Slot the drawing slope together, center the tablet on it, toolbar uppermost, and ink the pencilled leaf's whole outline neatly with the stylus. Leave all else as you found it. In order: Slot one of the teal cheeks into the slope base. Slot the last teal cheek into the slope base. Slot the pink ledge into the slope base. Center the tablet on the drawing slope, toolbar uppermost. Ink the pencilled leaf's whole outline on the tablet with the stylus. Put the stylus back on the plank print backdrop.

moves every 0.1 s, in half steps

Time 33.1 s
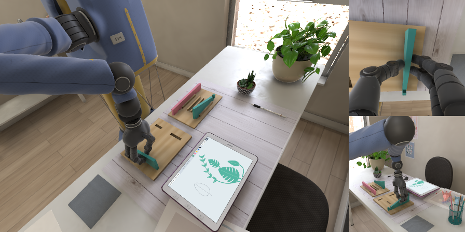C546 R450658351496600493437492423010t500483676i515516678m485516678e361527326

Rt500496500i500504500m500504500
R500498504t500492500i500507500m500507500
hold
Rt500496500
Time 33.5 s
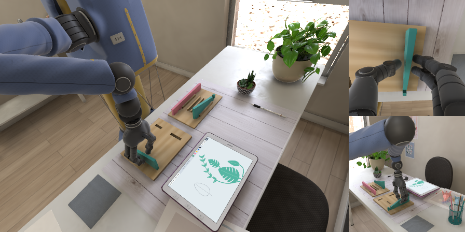C546 R450658351496600493437492423024t500476676i515523678m485523678e361527326

hold
R499492503
R499474503
R504452507500504500500
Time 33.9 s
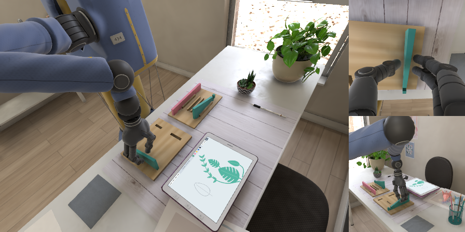C546 R450656351496600493437492423025t500475676i515524678m485523678e361527327

R518428520500518500500
R533418534499532498500e523450517
R548430548500548500500e550450515
R561452562500556500500
